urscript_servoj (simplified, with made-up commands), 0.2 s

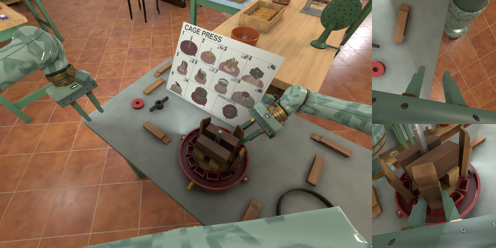R joints 53 59 -75 84 -71 81 -127, 394 -235 92, -22 81 -54, 97 25 -1, 29. L joints 75 42 -71 82 129 -116 121, 497 237 172, -19 -19 -96, -69 72 -1, 35. Torso joints 386. Base. Camera 122 -10 592, 57 -8 -82, -13 -99 0
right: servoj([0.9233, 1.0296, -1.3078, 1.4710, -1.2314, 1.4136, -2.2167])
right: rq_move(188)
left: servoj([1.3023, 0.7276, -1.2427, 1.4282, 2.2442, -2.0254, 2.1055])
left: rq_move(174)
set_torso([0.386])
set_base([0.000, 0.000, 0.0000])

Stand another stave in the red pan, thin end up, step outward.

right: servoj([0.9145, 1.0168, -1.3107, 1.4500, -1.2330, 1.4121, -2.2311])
right: rq_move(255)
set_base([0.000, 0.000, -0.0001])
